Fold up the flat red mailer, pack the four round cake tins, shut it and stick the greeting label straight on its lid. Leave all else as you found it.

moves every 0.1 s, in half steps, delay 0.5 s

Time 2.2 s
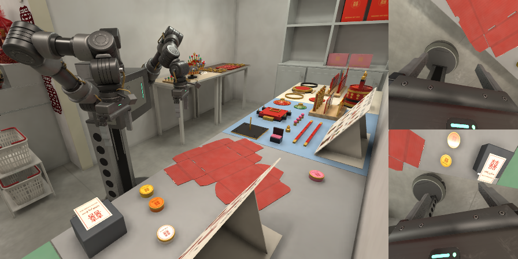C525 R433580409500600500472500404110e372505423 L481596504500600500472500404110e468510568

hold
R500498500 L500498500
R500492500e500492500 L500492500e500492500
R500484500e500484500 L500484500e500484500
R501474502e500474500 L500474500e500474500
R499468502e499468498 L499468502e500468500
R499460502e500460500 L499460502e500460500
R500452500e501454502 L500452500e500456500
R500446500e501450504 L500446500e496452501
R500446500e501452504 L500446500e496450501
R500448500e501452502 L500450500e496452501
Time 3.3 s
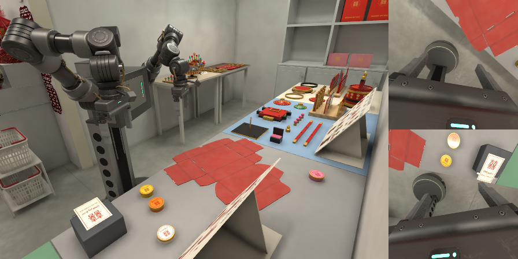C525 R433576409500600500472500404110e372500423 L481592504500600500472500404110e468505568

R500452500e500454500 L500454500e500454500
R500456500e500454500 L500456500e502456499
R501456502e500454500 L500456500e502454499
R501454502e500454500 L501454502e500454500
R501454502e500456500 L501454502e498454501
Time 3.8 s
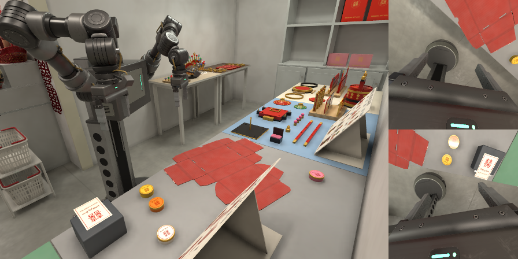C525 R433564409500600500472500404110e372488424 L480580504500600500472500404110e468493568

R500456500e500456500 L501454502e500456500
R500456500e500456500 L500458500e502456499
R500456500e500456500 L500456500e500456500
R500456500e500456500 L500456500e500456500
R500456500e500456500 L500456500e500456500
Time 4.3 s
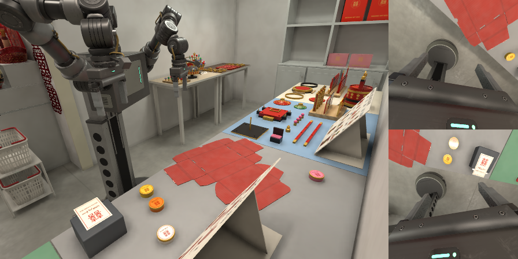C525 R433552409500600500472500404110e372477424 L481568504500600500472500404110e468482568

R500454500e500454500 L498454501e500456500
R501454502e500456500 L498454501e500454500
R499456502e499456498 L500456500e500456500
R498456501e500456500 L501456502e500456500
R500456500e500456500 L501456502e500456500
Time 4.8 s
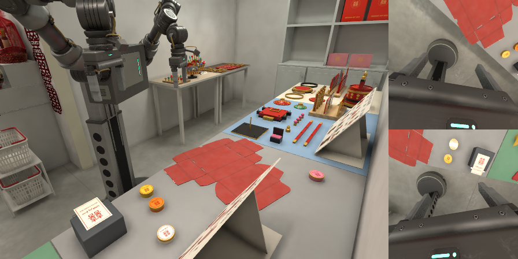C525 R433541409500600500472500404110e372466424 L481557504500600500472500404110e468471568

R500458500e500458500 L501458502e500458500
R501456502e500458500 L500456500e500458500
R500456500e500456500 L500458500e500458500
R500456500e500456500 L500456500e500456500
R500456500e500456500 L500458500e500456500
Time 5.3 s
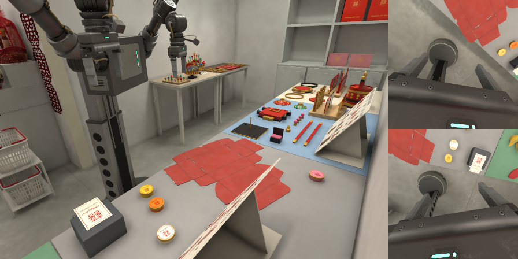C525 R433530409500600500472500404110e372454424 L480546504500600500472500404110e468459568

R501456502e499458498 L500458500e500456500
R501456502e500456500 L500456500e500456500
R500456500e500456500 L501456502e502456499
R500456500e500454500 L501454502e500456500
R500456500e499456498 L499456502e500456500
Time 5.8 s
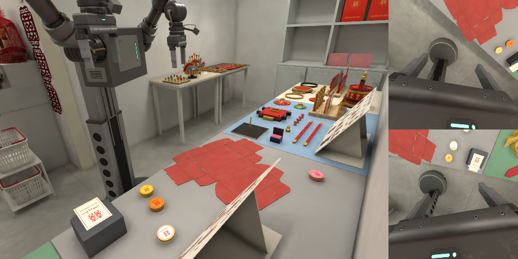C525 R433519409500600500472500404110e372444424 L481535504500600500472500404110e468448568

R499456502e500456500 L498456501e500456500
R498458501e499458498 L500458500e502458499
R500462500e499460496 L500462500e504460499
R500470500e500466494 L500470500e506464498
R501480502e499476496 L500480500e504476499
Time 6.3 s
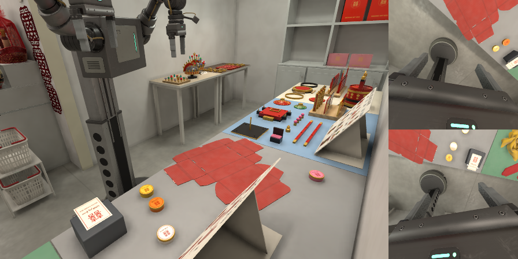C525 R433508409500600500472500404110e372432424 L481524504500600500472500404110e468437568

R501490502e499488498 L500490500e500488500
hold
R500496500
hold
hold
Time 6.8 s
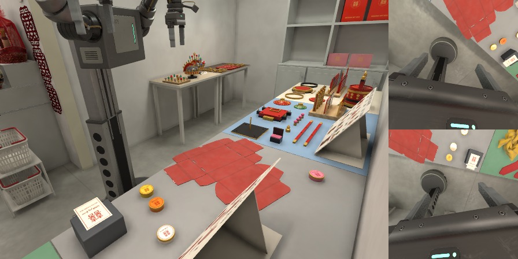C525 R433499409500600500472500404110e372423423 L480515504500600500472500404110e469428567

hold
B503500497
B514500488
B529499474
R507504496 B543498461
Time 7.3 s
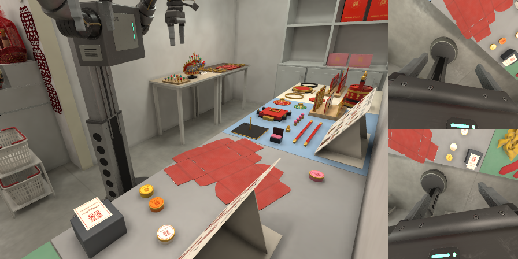C525 R433498409500600500472500404110e372423423 L480514504500600500472500404110e468428567

B552498454
R511506488 B555498453
B550498456
B540499463
B526499476
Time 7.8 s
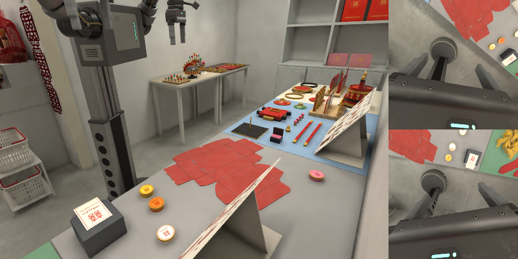C525 R431497405501600500467500406110e372423421 L484513498501600500467500406110e479428558

B512500489
R491492513 B510500496
R497494511 B521500496
B537499491
B549499487
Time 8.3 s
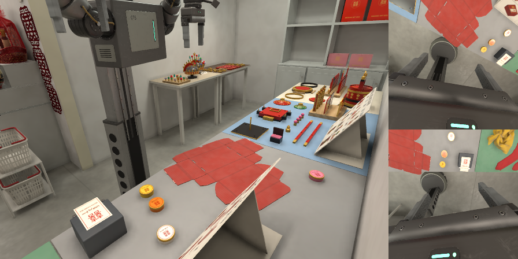C525 R434499386499600501452500412110e375423415 L500515470499600501452500412110e500428535

B557499486
B558499486
B555499485
B546499488
B534499491
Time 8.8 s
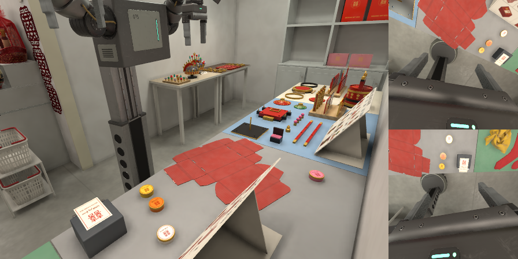C525 R436497383501600499449500414110e384423409 L505513465501600499449500414110e513428525

B520500495
hold
hold
hold
hold
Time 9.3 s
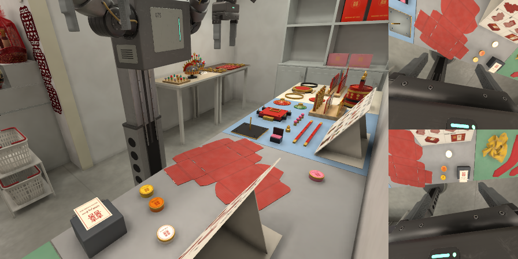C525 R455498365500600500445500416110e400423397 L528515443500600500445500416110e535428506

hold
hold
hold
hold
hold
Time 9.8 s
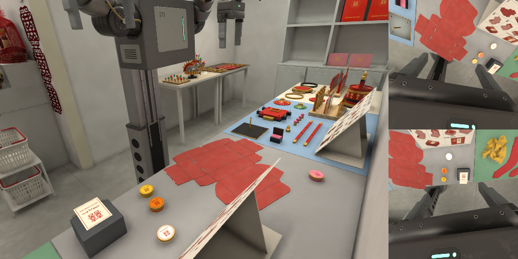C525 R456498364500600500445500417110e401423396 L529514442500600500445500417110e536428506

hold
hold
hold
L502502499500498500500
L504504501500494500500
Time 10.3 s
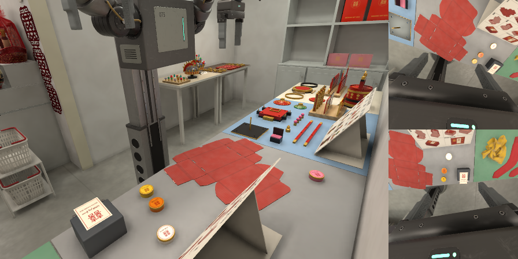C525 R456498364500600500445500417110e401423396 L529514441500600500445500417110e536428505

L504506501499490502500
L505508503499484502500
L505510503499480502500
L509514503499476502500
L511518503499470502500
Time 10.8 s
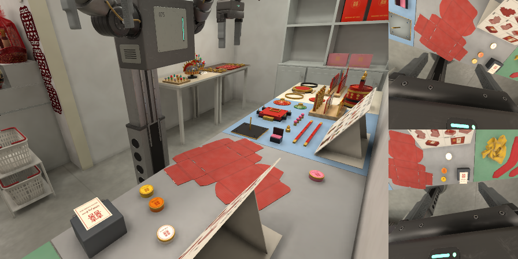C525 R456498364500600500445500417110e401423396 L529514441500600500446500416110e536428505

L511520503499466502500e522512504
L512522505499460504500e524514503
L514526506499456504500e531520505
L516530506500452506500e537526506
L516532506500448506500e537528506
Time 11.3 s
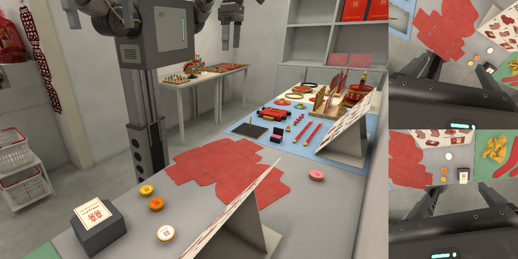C525 R456498364500600500445500417110e401423396 L531517442498600499460498408110e541431506

L517534508500444506500e540528507
L517538509500440506500e542532508
L518540511500436508500e545536510
L518542511500432508500e545540512
L519546513503428510500e546544514
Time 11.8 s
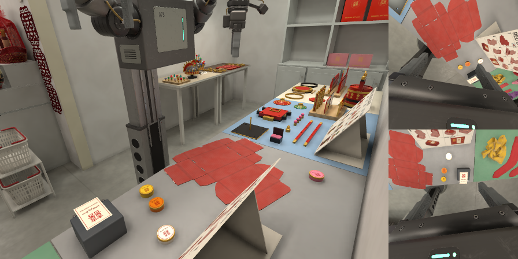C525 R455498364500600500445500417110e401423396 L534524443495600497497497400110e549436507

L519550515503426512500e546546514
L518552518503422512500
L518552518505420511500
L517556522508416512500
L518556524508416512500
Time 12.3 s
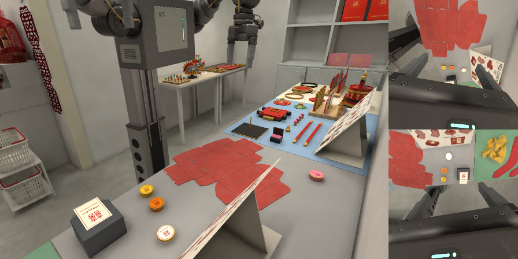C525 R456498364500600500445500417110e401423396 L538533445491599493550499413110e560445509

L514558525508414512500
L514560527508412512500
L515560531510412514500e535558527
L512560532510410514500
L510562535510410514500
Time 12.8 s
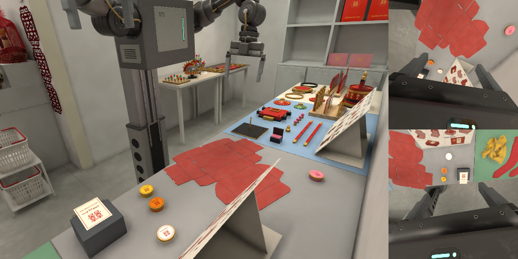C525 R456498364500600500445500417110e401423396 L543547450486599490594509466110e571460514

L509564537513408515500
L509562539513408515500
L508560539513410515500
L504560543512410513500
L503560545514410513500
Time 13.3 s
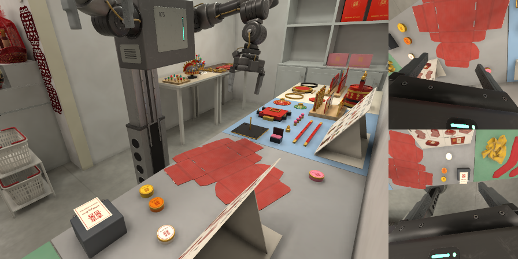C525 R456498364500600500445500417110e401423396 L546562457484598487589520541110e580475521

L502560548514410513500
L501556546512414513500
L500554548512414513500
L500552548514416513500
L498550549514418513500
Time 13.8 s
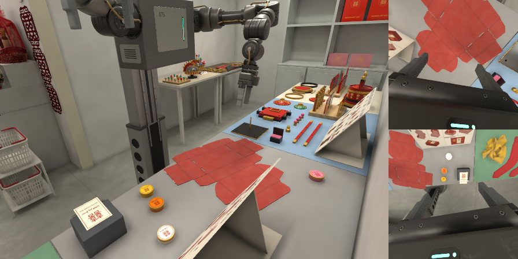C525 R456498364500600500445500417110e401423396 L548578467484597484529520593110e586492530

L496548549514420511500
L496546549512424511500e499556546
L494544550511428509500
L495540547511432509500
L495534545511436507500
